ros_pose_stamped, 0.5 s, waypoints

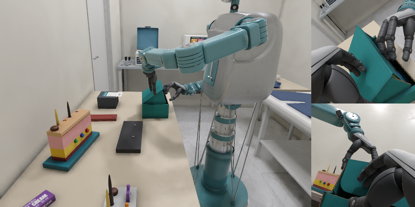R 342 -16 909, 56 70 -43, 59 2 80, 33, tips 15 22 124, 21 71 126, 4 70 126. L 430 34 956, -14 6 -99, -10 99 8, 69, tips 15 -5 124, 21 -88 125, 5 -89 125. Base. Camera 451 1059 1293, -3 -93 -37, -100 2 3
right_pose: {position: {x: 0.3419, y: -0.0158, z: 0.9093}, orientation: {x: 0.458, y: 0.712, z: 0.530, w: 0.054}}
right_gripper: {position: 0.0335}
right_thumb: {thumb_x: 0.0151, thumb_y: 0.0224, thumb_z: 0.1245}
right_index: {index_x: 0.0211, index_y: 0.0714, index_z: 0.1255}
right_middle: {middle_x: 0.0040, middle_y: 0.0702, middle_z: 0.1256}
left_pose: {position: {x: 0.4302, y: 0.0343, z: 0.9555}, orientation: {x: 0.051, y: -0.996, z: -0.034, w: 0.069}}
left_gripper: {position: 0.0691}
left_thumb: {thumb_x: 0.0153, thumb_y: -0.0046, thumb_z: 0.1245}
left_index: {index_x: 0.0211, index_y: -0.0882, index_z: 0.1251}
left_middle: {middle_x: 0.0046, middle_y: -0.0892, middle_z: 0.1251}
base: {forward: 0.0000, left: 0.0000, turn_left: 0.000}

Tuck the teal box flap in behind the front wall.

right_pose: {position: {x: 0.3435, y: -0.0159, z: 0.9065}, orientation: {x: 0.457, y: 0.712, z: 0.529, w: 0.057}}
right_gripper: {position: 0.0344}
right_thumb: {thumb_x: 0.0153, thumb_y: 0.0223, thumb_z: 0.1249}
right_index: {index_x: 0.0209, index_y: 0.0710, index_z: 0.1249}
right_middle: {middle_x: 0.0039, middle_y: 0.0718, middle_z: 0.1256}
left_pose: {position: {x: 0.4288, y: 0.0345, z: 0.9541}, orientation: {x: 0.050, y: -0.996, z: -0.035, w: 0.069}}
left_gripper: {position: 0.0705}
left_thumb: {thumb_x: 0.0150, thumb_y: -0.0044, thumb_z: 0.1245}
left_index: {index_x: 0.0212, index_y: -0.0904, index_z: 0.1260}
left_middle: {middle_x: 0.0046, middle_y: -0.0894, middle_z: 0.1251}
